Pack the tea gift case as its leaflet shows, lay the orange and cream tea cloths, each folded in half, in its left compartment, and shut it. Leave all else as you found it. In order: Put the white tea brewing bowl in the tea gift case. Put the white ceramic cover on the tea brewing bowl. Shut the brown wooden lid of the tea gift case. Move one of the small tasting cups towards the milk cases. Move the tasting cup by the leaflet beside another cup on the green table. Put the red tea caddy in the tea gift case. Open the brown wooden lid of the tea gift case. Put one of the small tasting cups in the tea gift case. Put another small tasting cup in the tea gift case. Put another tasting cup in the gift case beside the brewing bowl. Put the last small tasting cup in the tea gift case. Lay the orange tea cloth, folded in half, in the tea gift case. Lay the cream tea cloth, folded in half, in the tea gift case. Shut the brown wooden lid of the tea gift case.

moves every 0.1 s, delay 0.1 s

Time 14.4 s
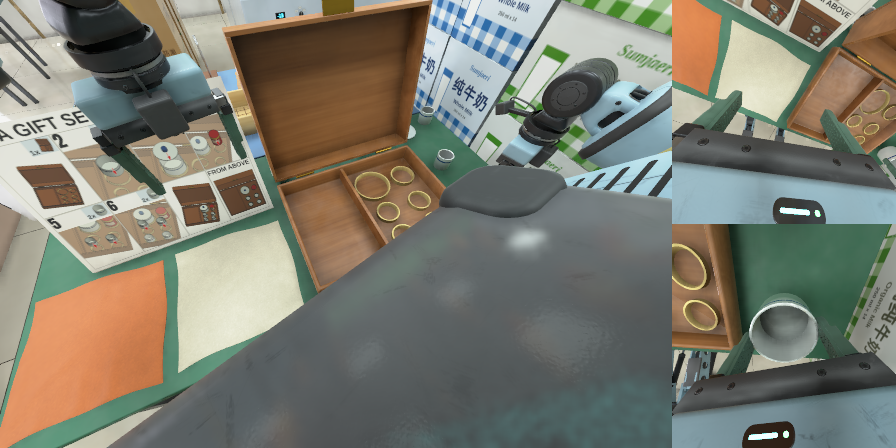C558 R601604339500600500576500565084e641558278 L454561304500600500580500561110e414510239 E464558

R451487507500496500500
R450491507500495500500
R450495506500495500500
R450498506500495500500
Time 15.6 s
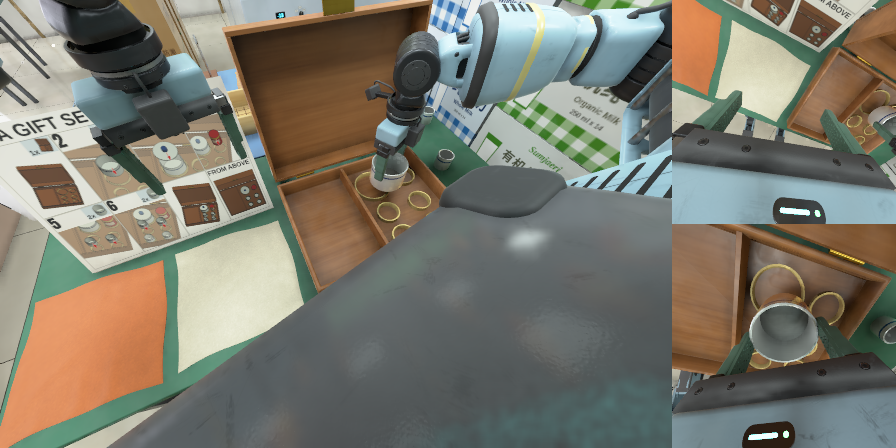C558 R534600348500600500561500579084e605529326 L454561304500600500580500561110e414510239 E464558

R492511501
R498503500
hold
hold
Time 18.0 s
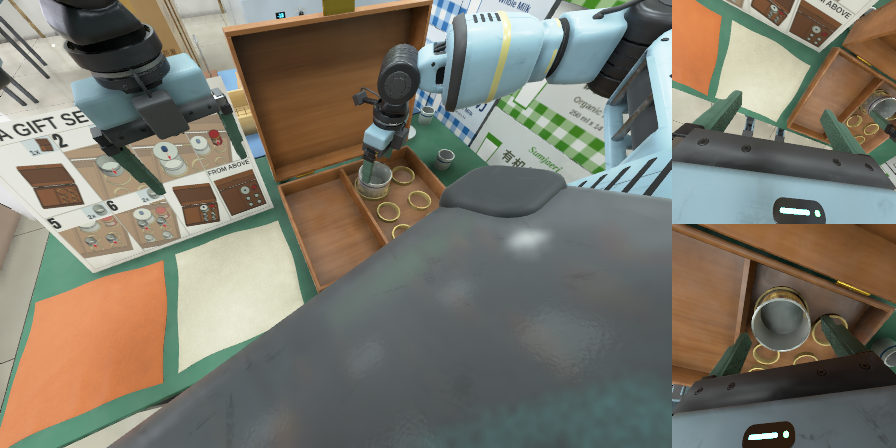C558 R530604353499600501558500581098e602530328 L454561304500600500580500561110e414510239 E464558

R536497534505497506494
R538501536505497507500
R538502537505497507494
R536503538505498507500
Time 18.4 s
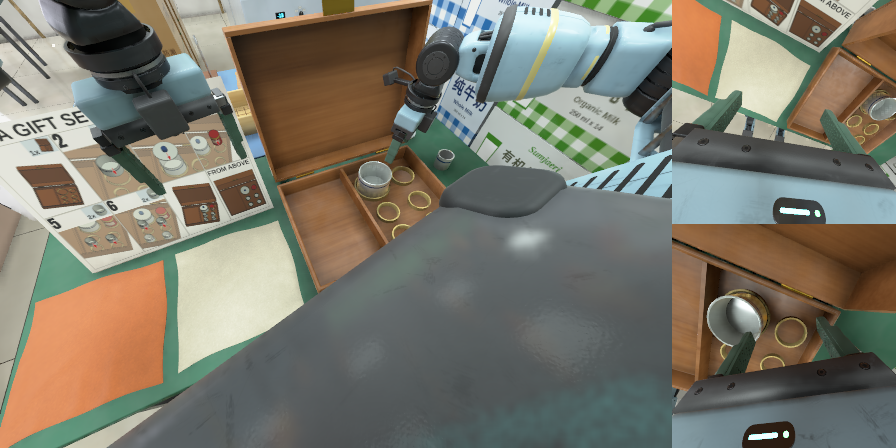C558 R544601365489599507555500584087e614534320 L454561304500600500580500561110e414510239 E464558

R534503541505499507494
R529503544505500508500
R523503547505501508494
R514503551505502507500
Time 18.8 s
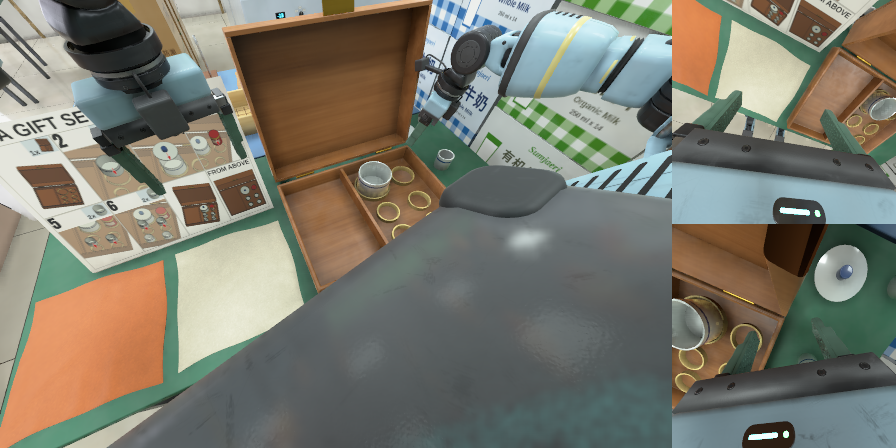C558 R561603385476596514552501585075e619536317 L454561304500600500580500561110e414510239 E464558

R504504553505503506494e472499522 Le500500500
R495507551504504505500
R490511548503504504494
R489515537502503503500
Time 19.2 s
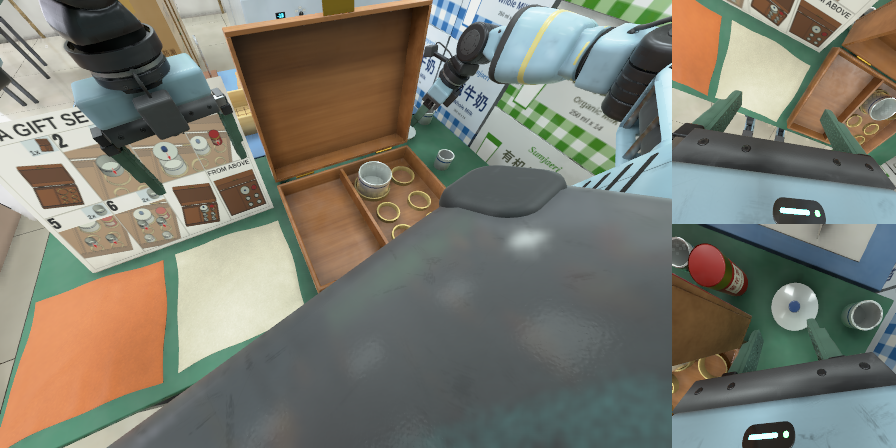C558 R565605407468592521556500583063e607536325 L454561304500600500580500561110e414510239 E464558

R490519523501502501494
R494515511
R497506503500501500494
hold
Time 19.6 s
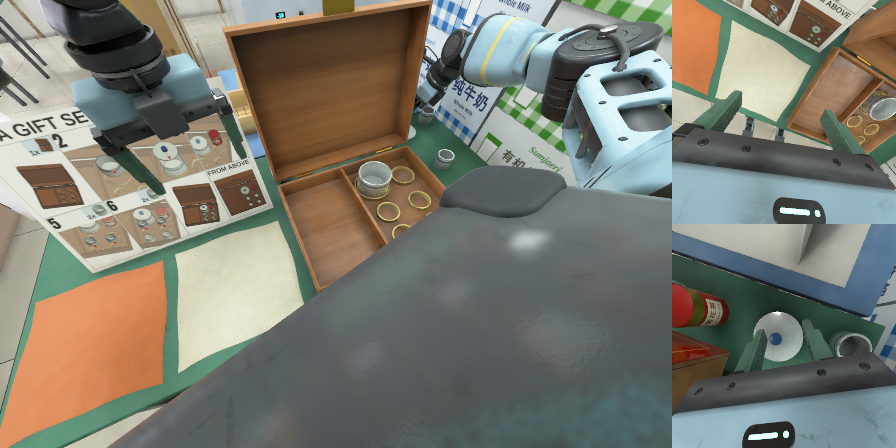C558 R562611419467591524558500581051e592541333 L454561304500600500580500561110e414510239 E464558

hold
R500500494
R500501488
R500505488
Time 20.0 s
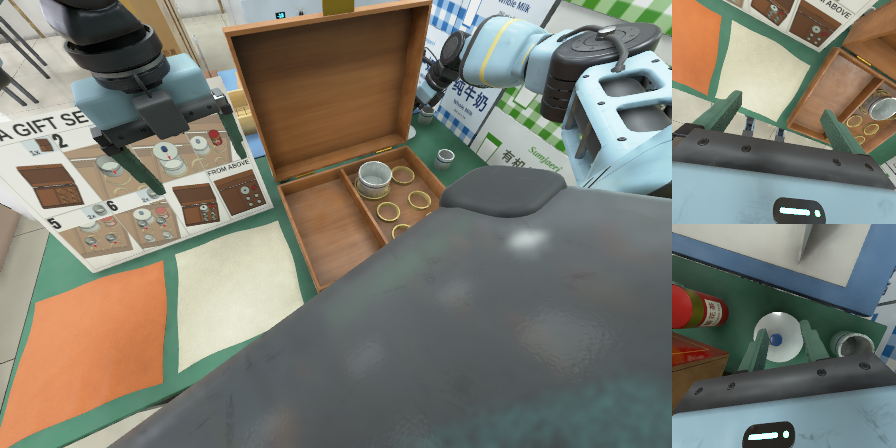C558 R562611418467591524559500581045e594540332 L454561304500600500580500561110e414510239 E464558

R500510491500500500494
R500512496
R500510499500500500494
R500507500
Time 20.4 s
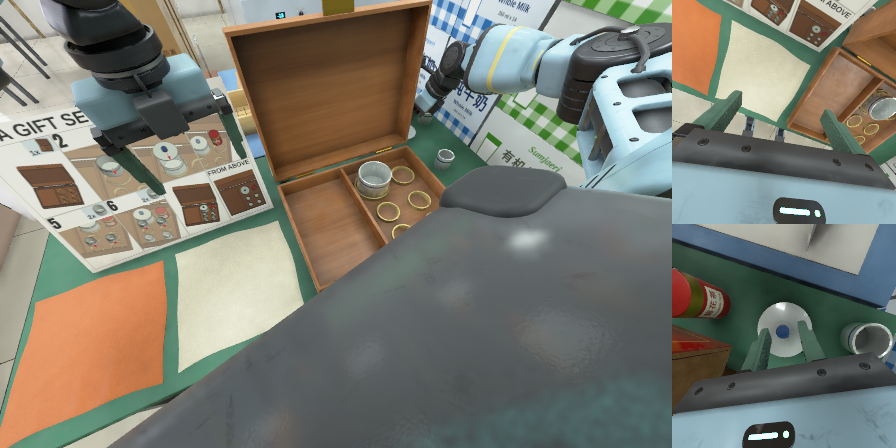C558 R562615414467591524559500581039e598540330 L454561304500600500580500561110e414510239 E464558

R500505499500500500494
R500503500
R500501500500500500494
hold
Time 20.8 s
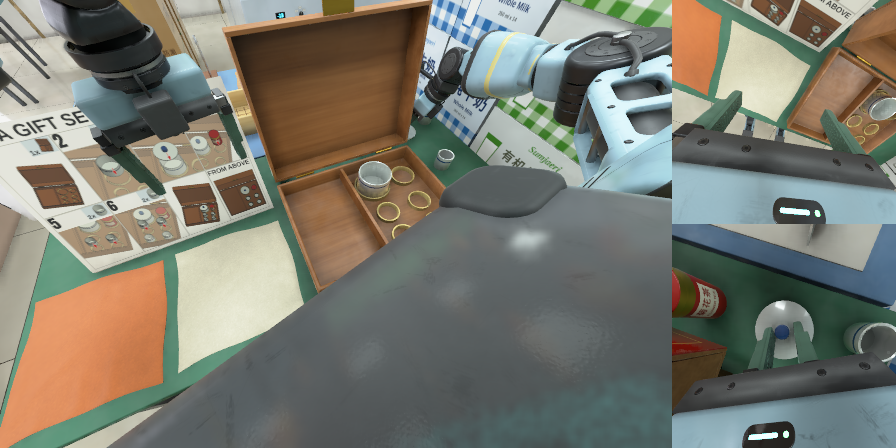C558 R562617414467591524559500581027e597541331 L454561304500600500580500561110e414510239 E464558

R500500500500500500494
hold
R500498500
R501488499
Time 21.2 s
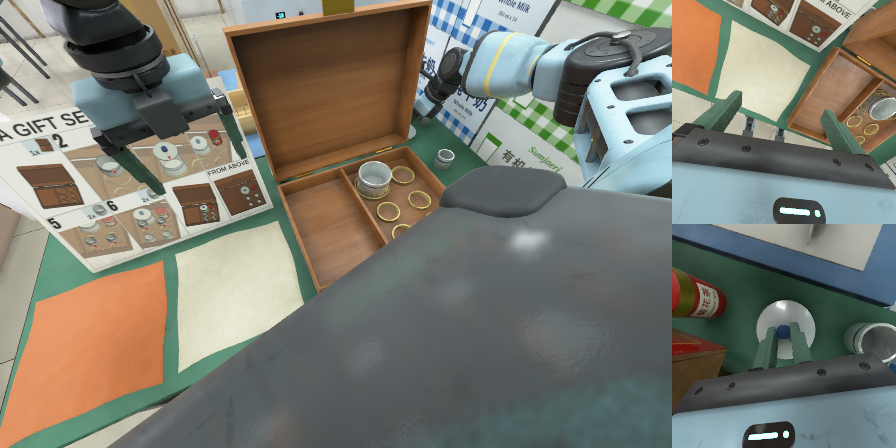C558 R562617414467591524559500581019e597541331 L454561304500600500580500561110e414510239 E464558

R503476496500500500494
R510471484500501499500
R516472469500502499500
R518477458500503500500
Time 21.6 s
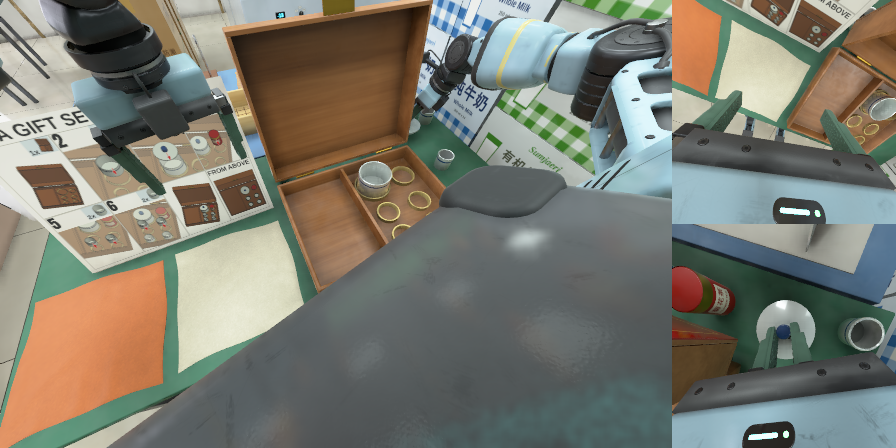C558 R564609411468591525559499580019e604537327 L454561304500600500580500561110e414510239 E464558

R516481453500503501500
R509484449499503500500
R499486448499504500500
R484487452500504500500
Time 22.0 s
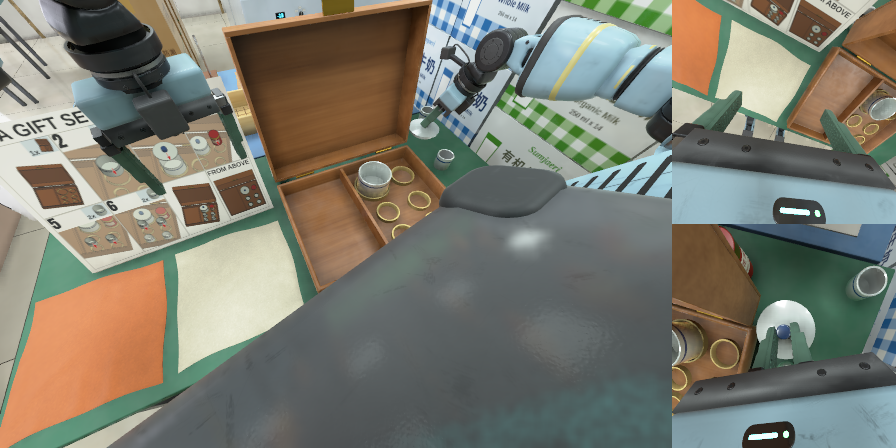C558 R570601391469591526563499577019e624540311 L454561304500600500580500561110e414510239 E464558

R472489456499504500500
R463490462499505500500
R458491466499505500500
R457490468499504500500
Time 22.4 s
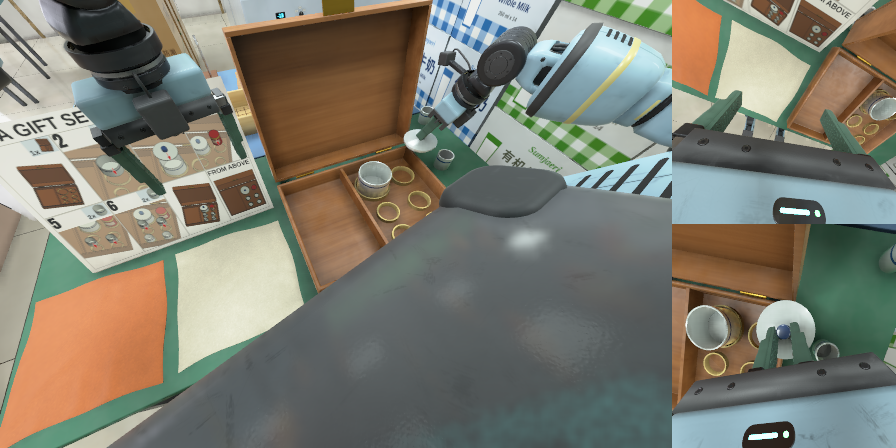C558 R559595372471591529569499572019e630544304 L454561304500600500580500561110e414510239 E464558

R456490470499504500500
R456492471499505500500
R459496473500505500500
R469504479500505501500
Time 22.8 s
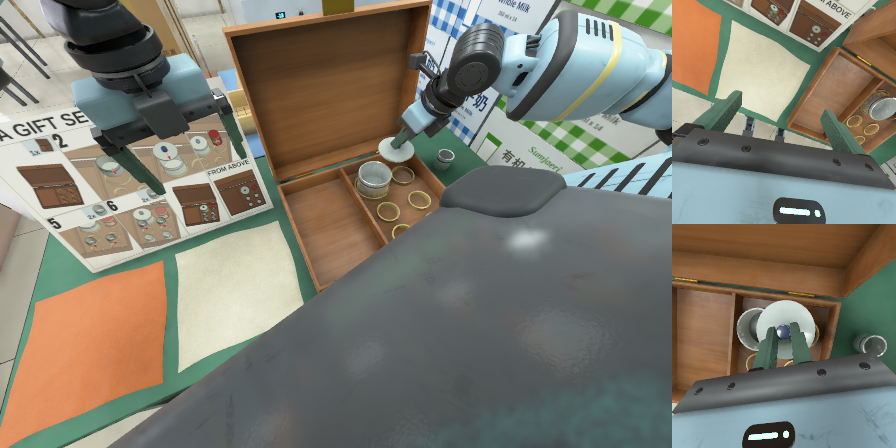C558 R539591359473592530574499567019e624538312 L454561304500600500580500561110e414510239 E464558

R482511488499504501500
R492509495
hold
hold
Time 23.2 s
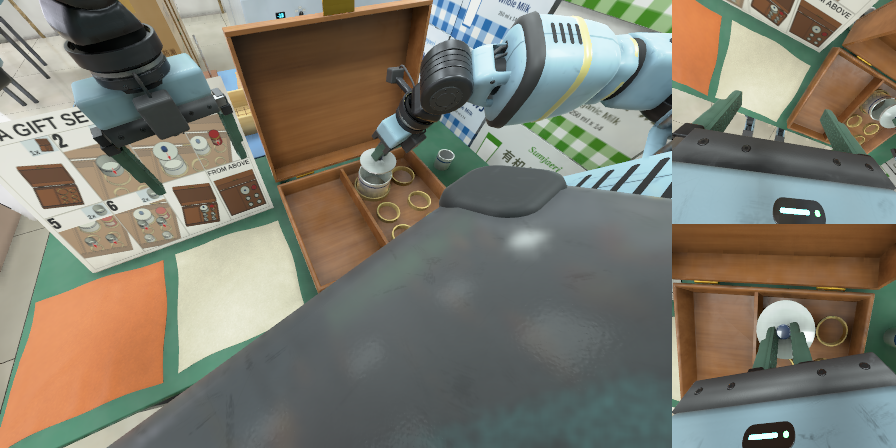C558 R529594353474591532578500563019e617534318 L454561304500600500580500561110e414510239 E464558

hold
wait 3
R501499500
hold
hold
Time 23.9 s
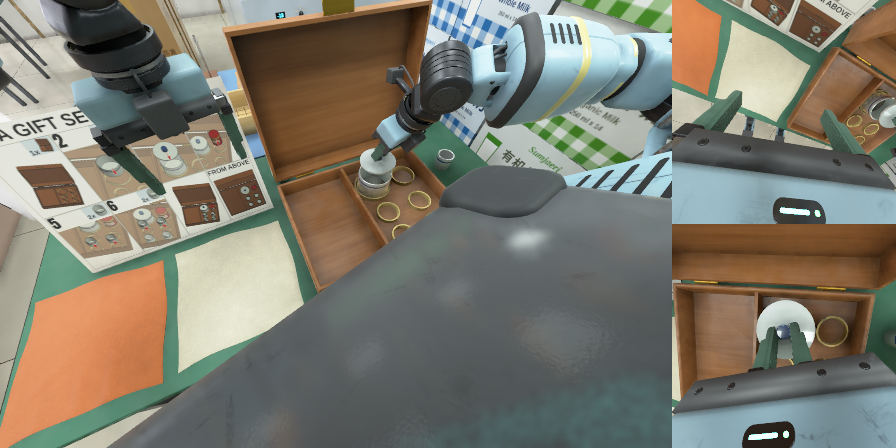C558 R530594353474591531577500563019e617534318 L454561304500600500580500561110e414510239 E464558

hold
R499508499e499504503
R498517498e497505503
R499520498
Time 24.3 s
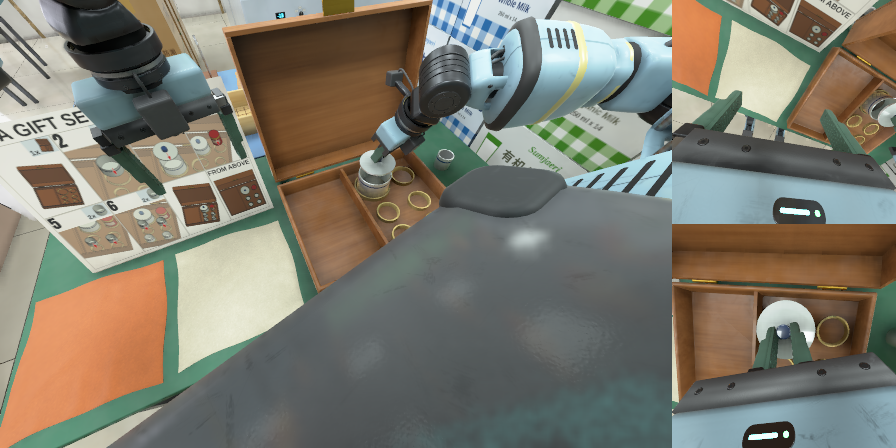C558 R530596353475591531578500563019e617535318 L454561304500600500580500561110e414510239 E464558

R499517499
R500512500
R500507500
hold
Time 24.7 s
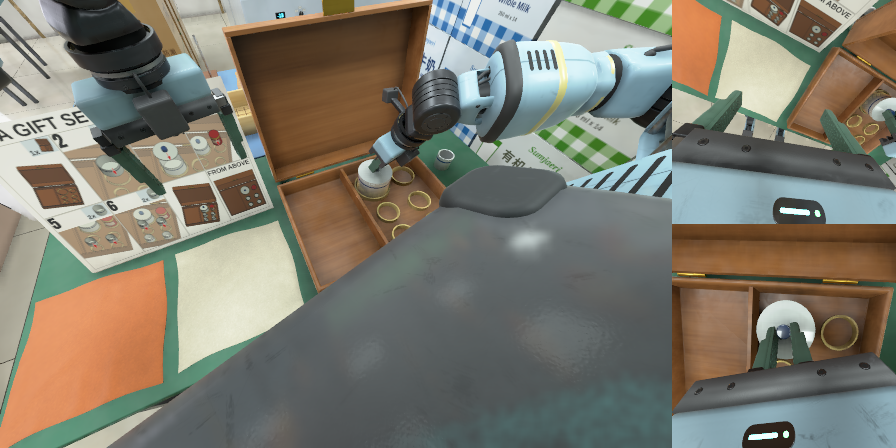C558 R529602352474591532577500563019e616536319 L454561304500600500580500561110e414510239 E464558

hold
hold
R500502499499500500513
hold
hold
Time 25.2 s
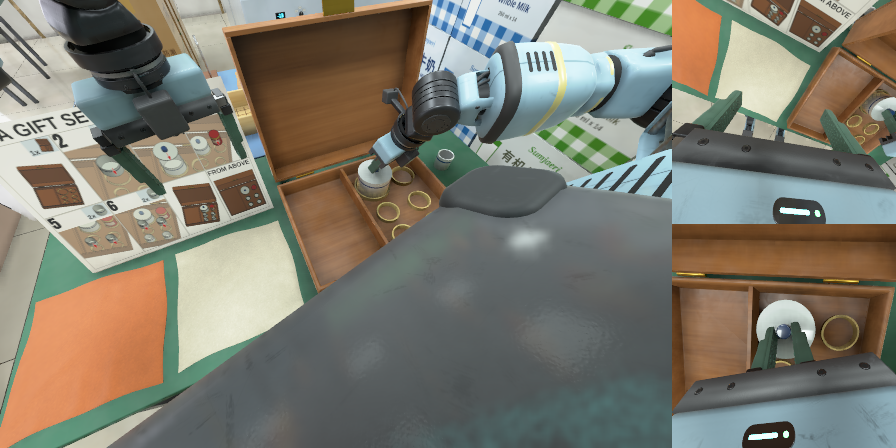C558 R529603352474591532577500563029e616536319 L454561304500600500580500561110e414510239 E464558

hold
R500494500
R500485500
R501475500501500500500
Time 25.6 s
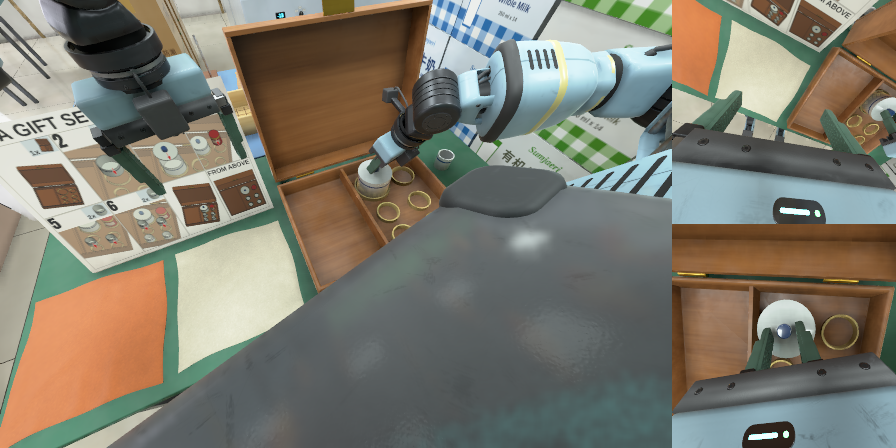C558 R529601352474591531577500563032e616536319 L454561304500600500580500561110e414510239 E464558

R501467500
R500468500
R500475500
R500485500
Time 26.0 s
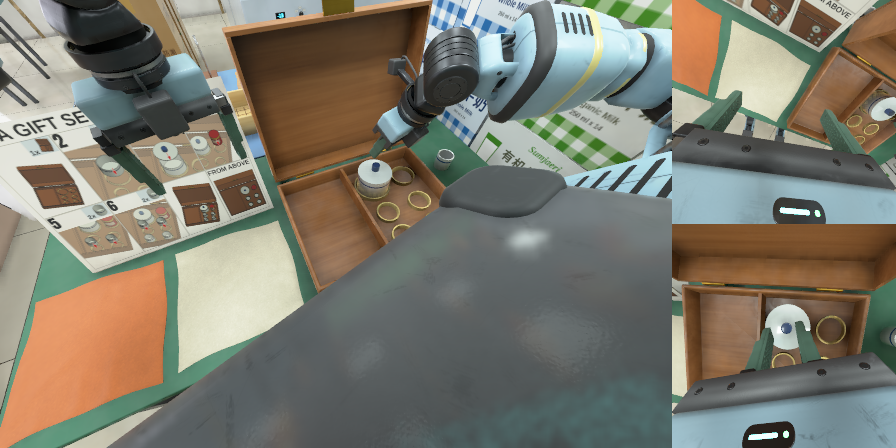C558 R529590352474591532577500563032e618534317 L454561304500600500580500561110e414510239 E464558

R500494500
hold
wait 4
R499501500
hold
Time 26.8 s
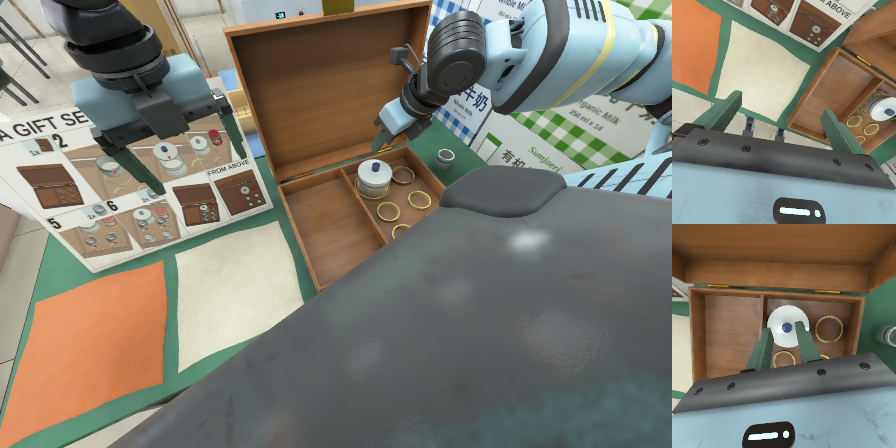C558 R529586352474591532577500563032e618533317 L454561304500600500580500561110e414510239 E464558

R500500500
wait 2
B501500497
B504499487
B508498474
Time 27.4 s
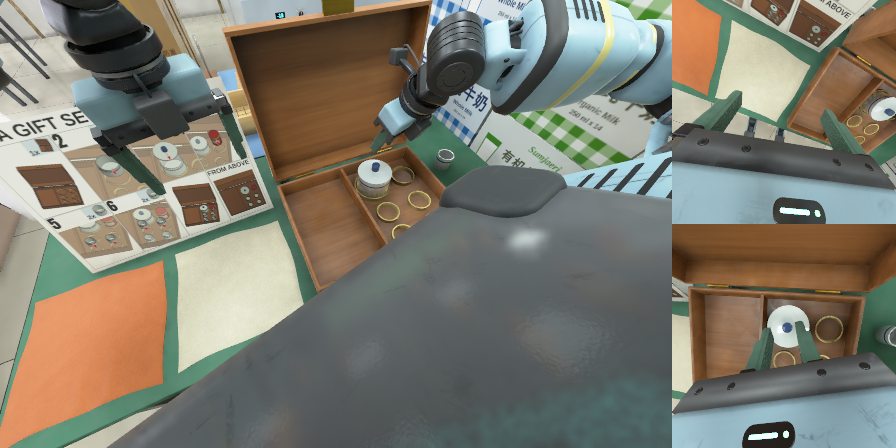C558 R529586352474591532577500563032e618533317 L454561304500600500580500561110e414510239 E464558

B512498460
B515497449
B518496439
B520495432
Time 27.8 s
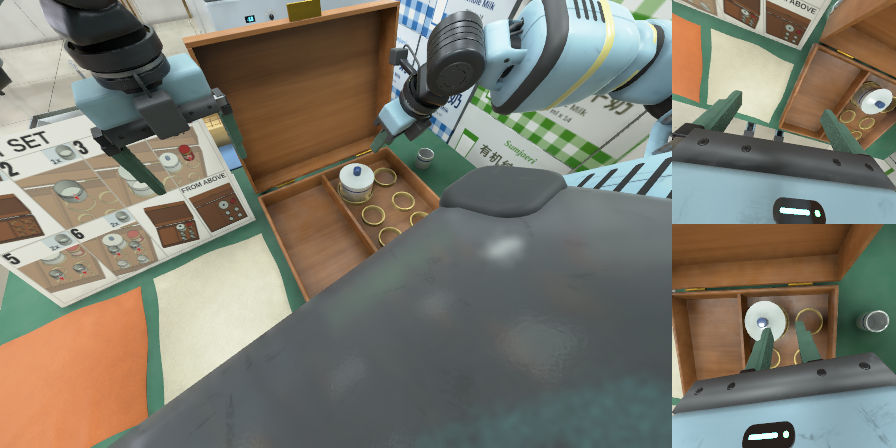C558 R529586352474591532578500563032e618533317 L454561304500600500580500560110e414510239 E464558

B522495428
B522495428
B521495428
B520496433
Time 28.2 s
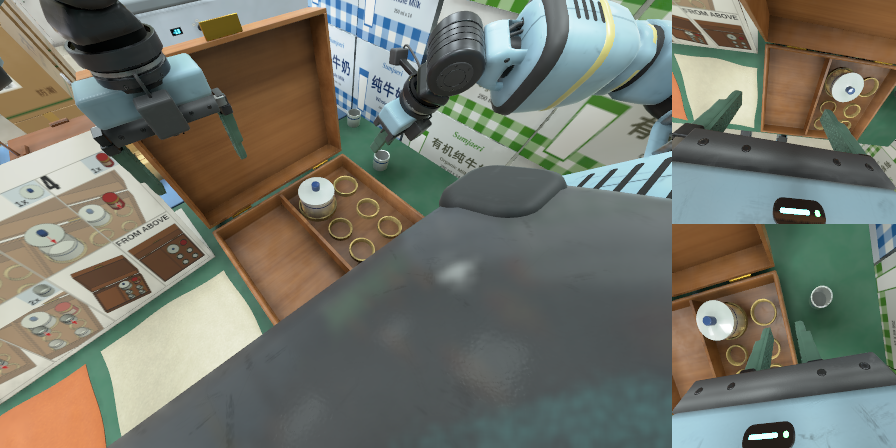C558 R529586352474591532577500563032e618533317 L454561304500600500580500560110e414510239 E464558

B518496440
B515496448
B512497459
B508499472
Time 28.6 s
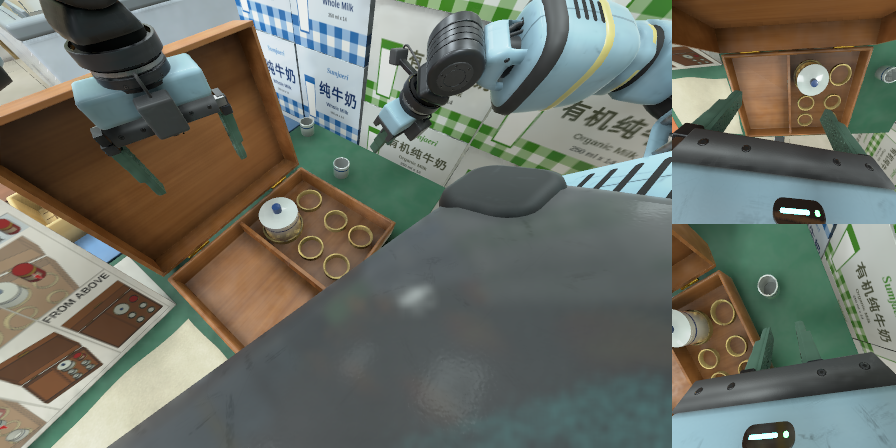C558 R529586352474591532577500563032e618533317 L454561304500600499580500561110e414510239 E464558

B504500486
R500499499500500499500
R500500499
hold
